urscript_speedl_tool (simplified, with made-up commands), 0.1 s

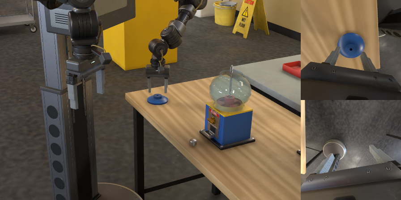R -176 522 1181, 0 100 0, -50 0 -86, 110. L 33 853 2007, 0 100 0, -100 0 8, 64. Camera 909, 0 41 91, 100 0 0

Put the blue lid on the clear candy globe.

right: speedl(in_tool([0.000, 0.000, 0.000, 0.00, 0.00, 0.00]), a=5)
right: rq_move(0)
left: speedl(in_tool([0.002, -0.009, 0.069, 0.00, 0.00, 0.00]), a=5)
left: rq_move(107)
